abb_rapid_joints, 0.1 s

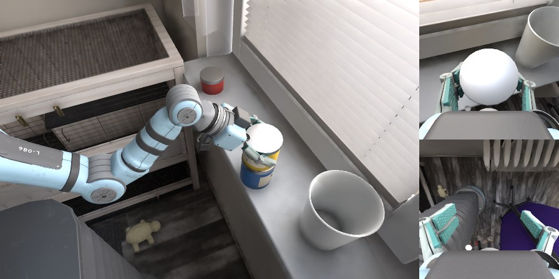R joints -26 147 120 132 -41 24, 337 -321 1126, 0 0 -100, 0 -100 0, 120. L joints 38 -6 94 5 -85 -12, 602 133 1090, 72 -20 -66, -26 -96 0, 82. Torso joints 447. Camera 364 -165 1577, 20 59 -78, 93 -37 -3
T_ROB_R: MoveAbsJ [-25.9,146.7,119.7,131.7,-41.2,24.2], vmax, fine, tool0;
T_ROB_R: g_MoveTo 119.9;
T_ROB_L: MoveAbsJ [37.9,-6.4,94.4,4.9,-85.2,-11.9], vmax, fine, tool0;
T_ROB_L: g_MoveTo 82.2;
Set_torso [447.2];

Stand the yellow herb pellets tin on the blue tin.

T_ROB_R: MoveAbsJ [-25.9,146.8,119.6,131.7,-41.2,24.2], vmax, fine, tool0;
T_ROB_R: g_MoveTo 120.0;
T_ROB_L: MoveAbsJ [37.8,-6.4,94.4,5.0,-85.0,-12.0], vmax, fine, tool0;
T_ROB_L: g_MoveTo 120.0;
